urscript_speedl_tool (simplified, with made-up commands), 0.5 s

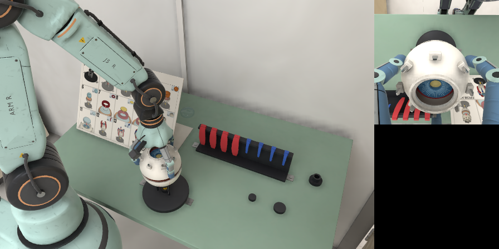R -118 680 565, 0 100 0, -54 0 84, 109, tips 0 -65 148, 53 29 147, -54 31 147. Base. Camera 1646, -4 70 72, 100 6 0

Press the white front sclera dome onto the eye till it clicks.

speedl(in_tool([0.000, 0.000, 0.019, 0.00, 0.00, 0.00]), a=5)
rq_move(87)
set_thumb([0.000, 0.000, 0.000])
set_index([0.000, 0.000, 0.000])
set_middle([0.000, 0.000, 0.000])
set_base([0.000, 0.000, 0.000])
